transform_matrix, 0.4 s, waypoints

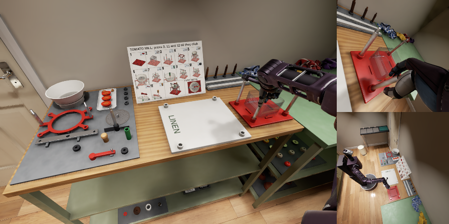R 544 -542 131, -5 -6 -100, 50 -87 2, 29, tips 13 19 105, 20 60 105, 6 60 105, -8 34 54, -18 33 49. Base. Head -14 41. Camera 133 -24 531, 73 -18 -66, -24 -97 0
matrix: 0.866 0.498 -0.050 0.544 0.496 -0.867 -0.055 -0.542 -0.071 0.023 -0.997 0.131; gripper: 0.029; thumb: 0.013 0.019 0.105; index: 0.020 0.060 0.105; middle: 0.006 0.060 0.105; ring: -0.008 0.034 0.054; little: -0.018 0.033 0.049
base: 0.000 0.000 0.000
head: -0.244 0.715

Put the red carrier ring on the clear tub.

matrix: 0.857 0.513 -0.048 0.545 0.511 -0.858 -0.055 -0.539 -0.070 0.023 -0.997 0.192; gripper: 0.028; index: 0.020 0.060 0.106; ring: -0.008 0.034 0.055
